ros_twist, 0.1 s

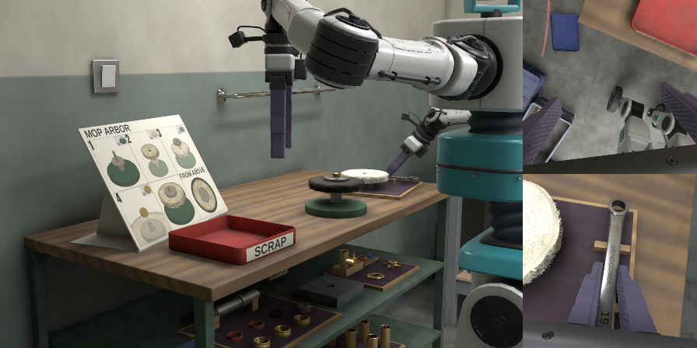R 591 -621 852, 63 10 -77, 16 -99 1, 19. L 320 371 1075, 0 0 -100, 50 -87 0, 128. Base. Camera -359 1329 1227, 60 -79 -17, -80 -60 -1

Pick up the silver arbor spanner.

right_twist: {linear: {x: -0.002, y: 0.001, z: 0.093}, angular: {x: 0.00, y: 0.00, z: 0.00}}
right_gripper: {position: 0.000}
left_twist: {linear: {x: 0.000, y: 0.000, z: 0.000}, angular: {x: 0.00, y: 0.00, z: 0.00}}
left_gripper: {position: 0.128}
cmd_vel: {linear: {x: 0.000, y: 0.000}, angular: {z: 0.00}}
